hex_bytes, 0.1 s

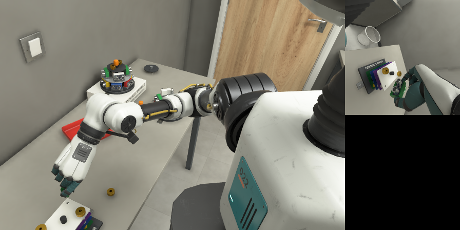R -233 572 399, -50 86 1, -4 -1 -100, 28, tips 15 17 124, 15 75 125, 6 45 63, -10 42 56, -22 42 51. Base. Camera 737, 5 63 78, 100 -7 0

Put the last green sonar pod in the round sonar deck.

7FD805803800800800DD08008008008008008008008008008008008008008008007F37D97FA
